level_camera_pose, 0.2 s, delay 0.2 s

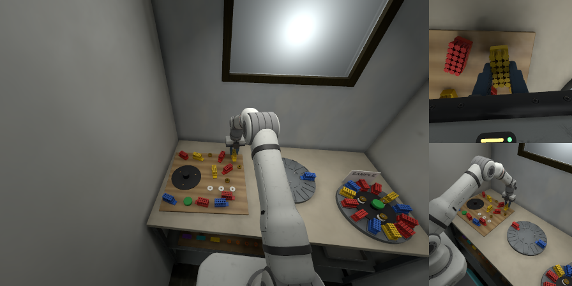R 120 738 719, 0 100 0, 100 0 7, 25. Base. Camera 807, 0 67 74, 100 0 0
R530684430500600500600500507025 B500500500

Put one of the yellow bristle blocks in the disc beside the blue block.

R541675427499600499600501497017
